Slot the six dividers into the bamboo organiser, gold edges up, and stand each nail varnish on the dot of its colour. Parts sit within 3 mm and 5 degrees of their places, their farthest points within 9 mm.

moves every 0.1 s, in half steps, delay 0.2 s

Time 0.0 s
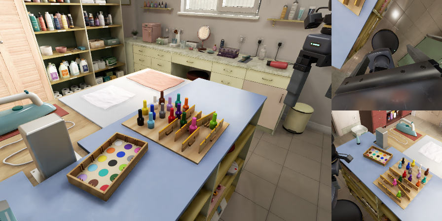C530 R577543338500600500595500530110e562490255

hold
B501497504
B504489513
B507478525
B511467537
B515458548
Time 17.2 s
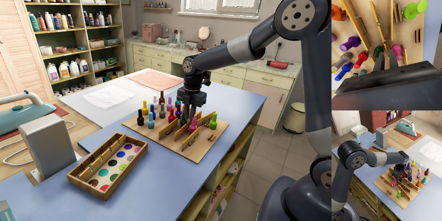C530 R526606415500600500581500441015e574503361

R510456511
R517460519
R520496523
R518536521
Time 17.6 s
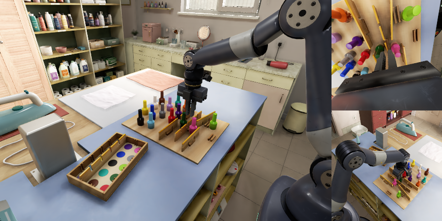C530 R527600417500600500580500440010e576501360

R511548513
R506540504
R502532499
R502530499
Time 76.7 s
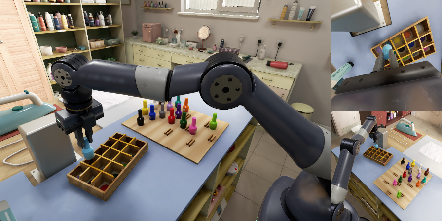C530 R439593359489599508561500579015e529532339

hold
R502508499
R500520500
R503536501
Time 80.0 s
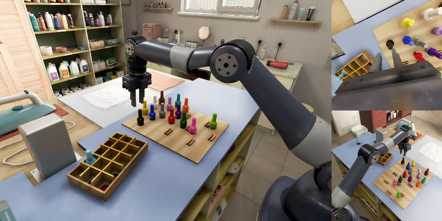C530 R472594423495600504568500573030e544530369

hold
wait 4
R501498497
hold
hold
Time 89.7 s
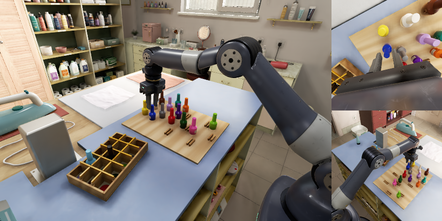C530 R485605435495600504568500573030e550529376

hold
hold
R502496499501500502470
hold
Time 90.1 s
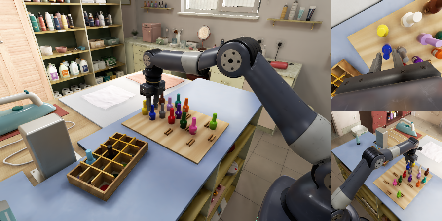C530 R486606435495600504569500573030e550530377

R502498499
hold
hold
hold
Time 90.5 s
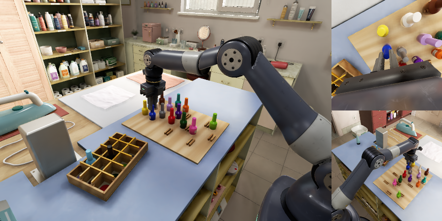C530 R486606435494600504569501573016e550529376

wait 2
R502484499
R501464496
R495434485
R489416468
R480418443
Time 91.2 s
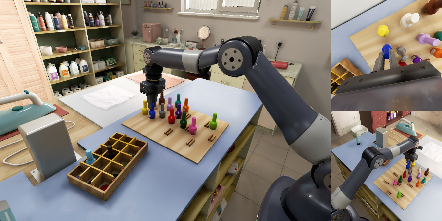C530 R485602435494600504569501573015e551528376

R471434423
R464456409
R461474406
R460486402
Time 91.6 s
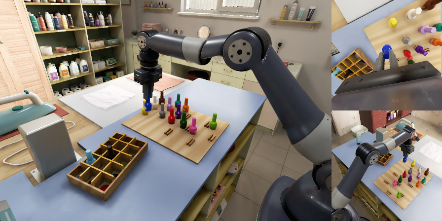C530 R481586424494600505568500573015e551522368

R461492399
R461496399500500500500
R460500402
R460500404
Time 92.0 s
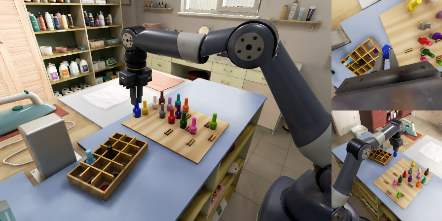C530 R471582402495600505569500573015e549517358

R465500411
R475502433
R485506457
R495504480
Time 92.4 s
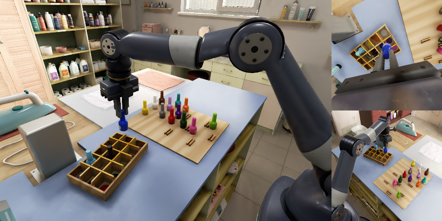C530 R462583381495600505569500573015e545516348

hold
hold
R504514501
R504534501
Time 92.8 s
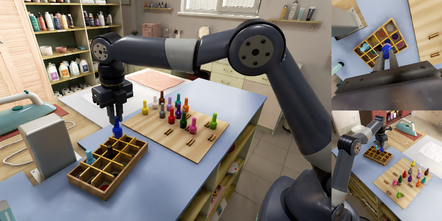C530 R460584375495600505569500573015e544517346

R503560501
R503576501
R503572501
R503552501
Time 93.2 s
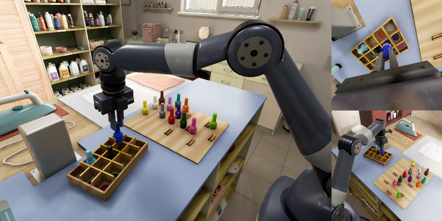C530 R460592375495600505569500573015e543517346

R504532499
R504520499500500500515
R502508499
hold
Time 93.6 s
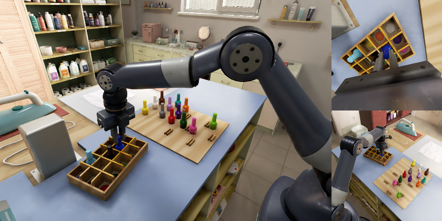C530 R460605375495600505569500573015e540520347

hold
hold
hold
R504482501
R505462502
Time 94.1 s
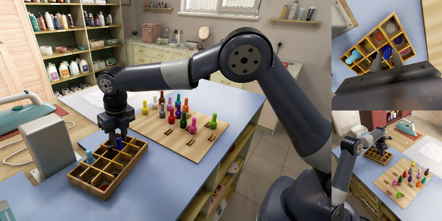C530 R460606375495600505569500573030e540521347

R513438513
R526424525
R545430546
R561448561497500499500
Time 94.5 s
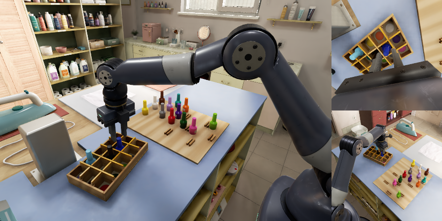C530 R461599376495600505568500573030e542518347

R570472573
R573488576499500496500
R573496576499500496500
R573500576497500497500
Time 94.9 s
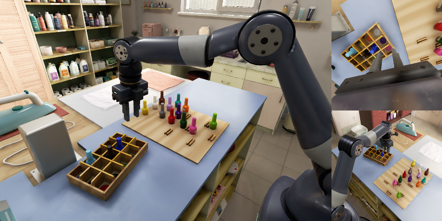C530 R472587389495600504569501573030e551512351

R573500576497500497500
R573502576499500496500
R573508576499500496500
R572514574497500497500
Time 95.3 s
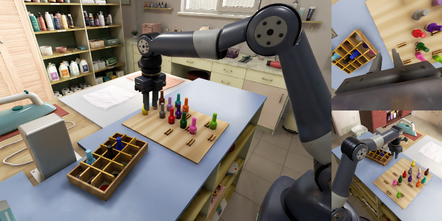C530 R488587406497600501569501573030e558510358

R567526570
R560536562
R538536538
R519532517
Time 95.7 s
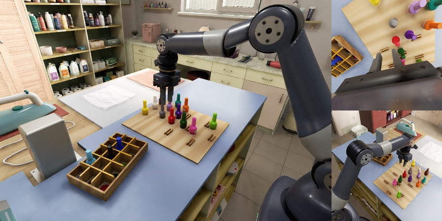C530 R503591423499600499568501573030e563511366

R506518504
hold
hold
hold
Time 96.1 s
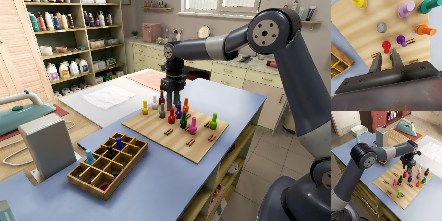C530 R508598428500600499568501573030e564512369

hold
hold
R499498498
R499498496
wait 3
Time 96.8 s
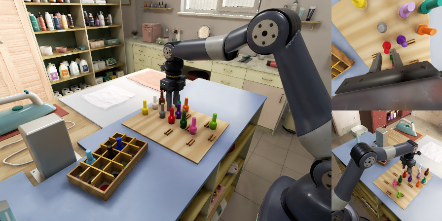C530 R508598428500600500568500573030e564512369

R502516499
R504534499
R502538499
R502532499
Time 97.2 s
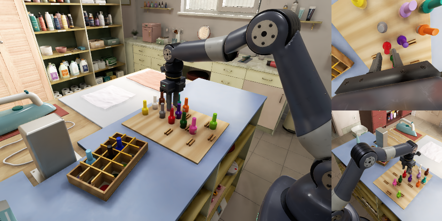C530 R508600428500600500568500573030e564512370

R502518499
R502504499
hold
R502498499500500500470
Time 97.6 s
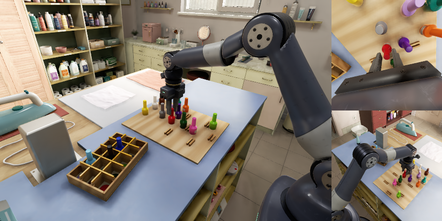C530 R508606428500600500568500573030e562514371

hold
hold
hold
hold
hold
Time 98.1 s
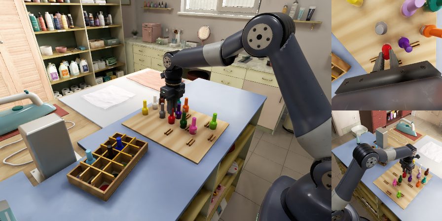C530 R508606428500600500568500573016e562514371

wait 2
R502482499
R501462496
R493438479
R479424458
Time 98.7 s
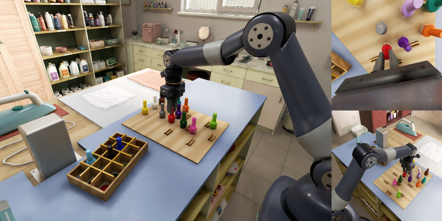C530 R508604428500600500568500573015e563514371

R466428438
R456444422
R451462413
R449472408
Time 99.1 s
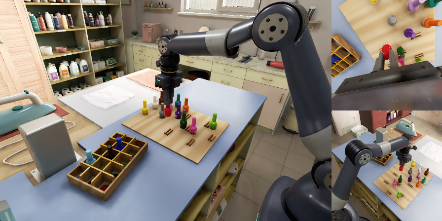C530 R502589418500600500568500573015e564509364

R449480408
R449486408
R449492408
R446494406
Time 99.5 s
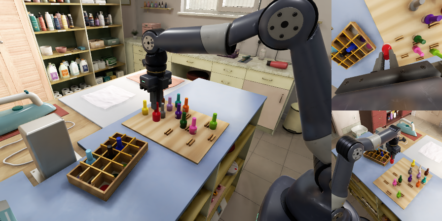C530 R490584397500600500569500573015e561506354

R446496406
R448498406
R449500408
R447498408
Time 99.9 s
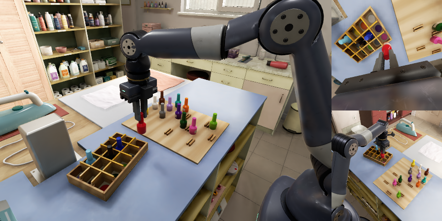C530 R478583377500600500569500573015e556506346

R446498406
R449500408
R450500410
R453500419
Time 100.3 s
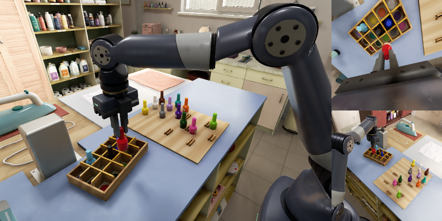C530 R466583356500600500569500573015e549510339

R466504438
R480504460
R494502483
hold
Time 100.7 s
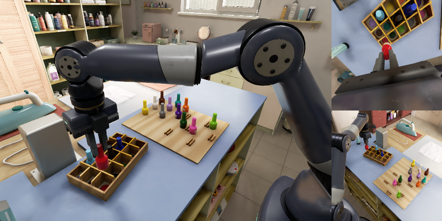C530 R457584340500600500568500573015e541516332

hold
R503496501
hold
R503500501
R503514501
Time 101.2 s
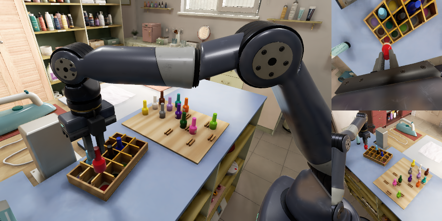C530 R456584339500600500569501573015e541516331

R503534501
R500558500
R500576500
R500570500
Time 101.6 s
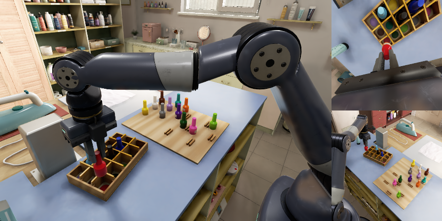C530 R456590339500600500569500573015e540517331

R503552501
R504532501
R503520501501500502515
hold
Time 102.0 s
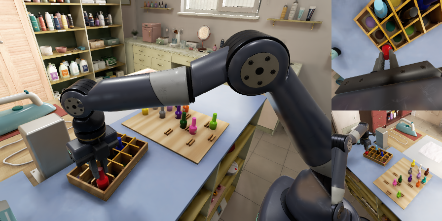C530 R455604339500600500568500573015e537520332

R502500499
hold
hold
hold
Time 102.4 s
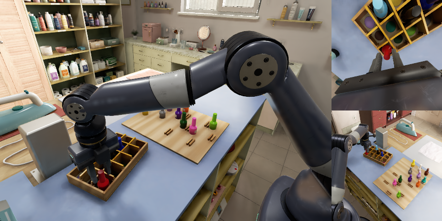C530 R455606339499600500568501573030e537521332

hold
R504498501
R505498502
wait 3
R503482501
R503462503
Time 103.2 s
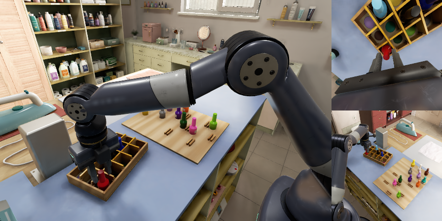C530 R456606339499600500568501573030e537521332

R507436514
R509422533
R515428561503500501500
R519448585503500503500
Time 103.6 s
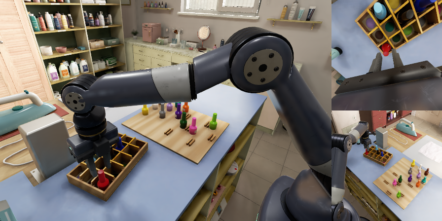C530 R456599340499600500568501573030e539518332

R521468598504502505500
R523486604506502506500
R522496607506500506500
R522498607506500506500
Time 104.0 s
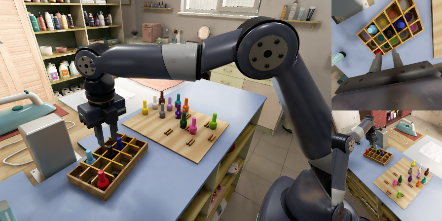C530 R459587357497600502569501573030e543515339

R522500607506500506500
R522498607506500506500
R521498605506500506500
R522498607509500507500
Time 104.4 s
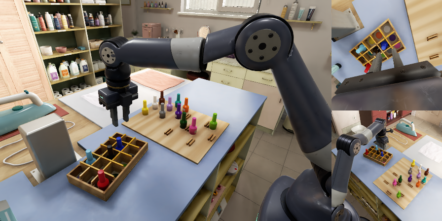C530 R463587381492599506569501573030e547514347

R521500605509500507500
R523502604507500508500
R521502605507500508500
R521502605509500507500
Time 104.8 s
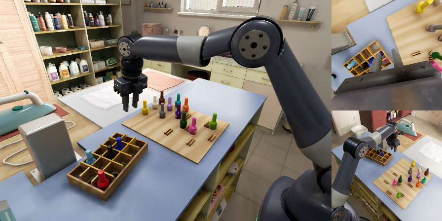C530 R468587404487598512569500573030e549516357

R521510605509500507500
R521514603506500506500
R521522598504500505500
R520530588
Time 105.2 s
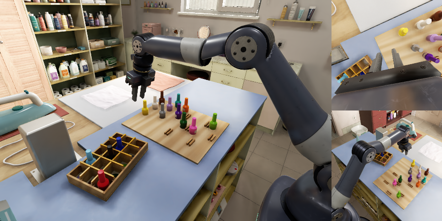C530 R472588427482597517569500573030e550521367

R513532557
R507528525
R503516508
R503506501
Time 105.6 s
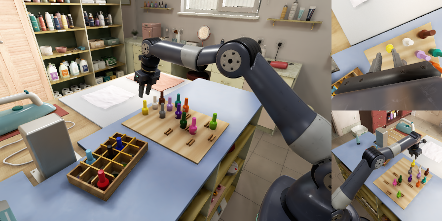C530 R475595446480596518569501573030e550531377

hold
hold
hold
hold
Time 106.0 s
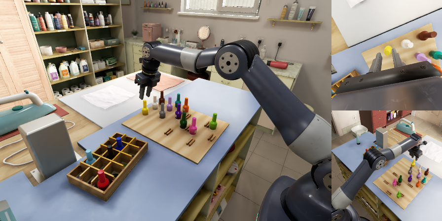C530 R476597447480596518569500573030e550532378

hold
R501498497
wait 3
R502506499
R502516499
R502530499
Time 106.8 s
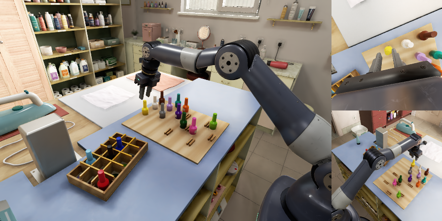C530 R476597446480596519569500573030e549531378

R502536499
R502530499
R502518499
R502510499
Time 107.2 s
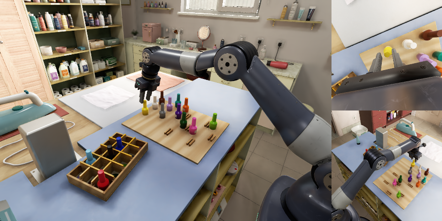C530 R476603446480596518569500573030e549533378

hold
hold
R502498499500500500470
hold
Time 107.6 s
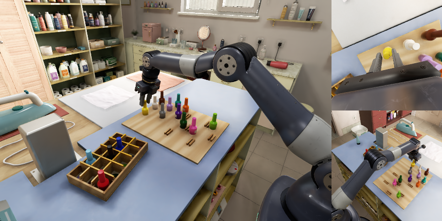C530 R475606447480596518569500573030e549533379

hold
hold
hold
hold
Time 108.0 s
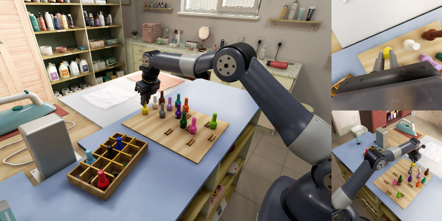C530 R475606447480596518569500573016e549533379

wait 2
R502484499
R501466496
R497440484
R491422469
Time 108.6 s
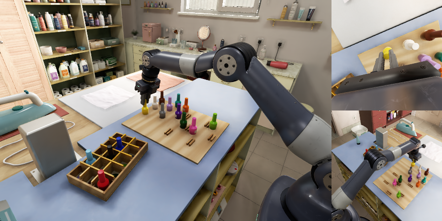C530 R475604447480596518569500573015e549533379

R482424447
R473438429
R466454414
R465468411
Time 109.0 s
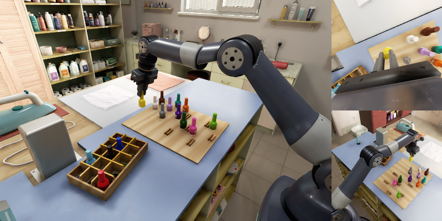C530 R472589438480596519569500573015e549528374

R464480409
R464486407
R464492407
R465496406
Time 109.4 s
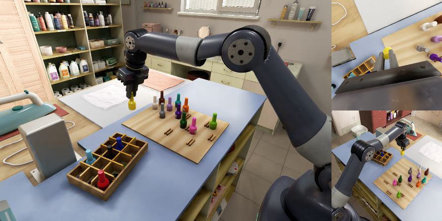C530 R464583418480596519569500573015e548521363

R465498406
R464498407
R464498407
R464500407
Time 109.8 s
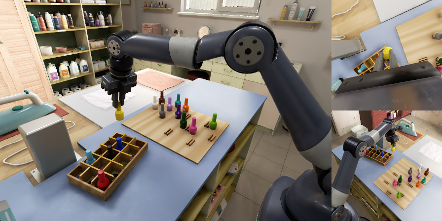C530 R455582397480596519569500573015e545518353

R465500411
R469500417
R478502438
R487504462
